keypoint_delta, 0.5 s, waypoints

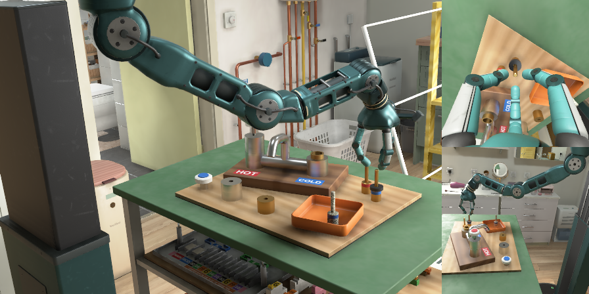R 361 510 1313, 0 100 0, -73 0 -68, 30, tips 0 -23 153, 20 12 153, -20 12 153. Base. Camera 631, -2 32 95, 100 6 0

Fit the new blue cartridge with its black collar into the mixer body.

R498545500494501493508501505t500502499i498499500m502499500 B500500500
